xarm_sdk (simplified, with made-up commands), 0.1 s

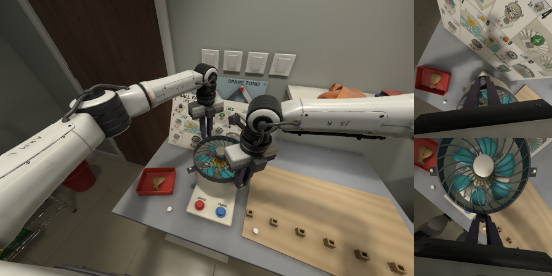R 401 -52 178, 1 0 -100, 48 -87 0, 17. L 604 101 180, 1 0 -100, 60 -80 1, 17. Base. Head 10 42. Camera 149 15 586, 73 13 -67, 18 -98 0
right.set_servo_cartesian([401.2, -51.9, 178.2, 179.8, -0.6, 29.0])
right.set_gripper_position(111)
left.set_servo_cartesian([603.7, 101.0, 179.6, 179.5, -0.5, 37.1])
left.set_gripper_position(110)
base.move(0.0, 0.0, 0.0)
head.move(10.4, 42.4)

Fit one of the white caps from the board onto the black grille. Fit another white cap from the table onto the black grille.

right.set_servo_cartesian([401.3, -51.9, 180.2, 180.1, -0.1, 29.0])
right.set_gripper_position(0)
left.set_servo_cartesian([604.0, 100.0, 180.6, 179.8, 0.0, 37.0])
left.set_gripper_position(2)
base.move(0.1, 0.0, 0.0)
head.move(10.5, 42.4)
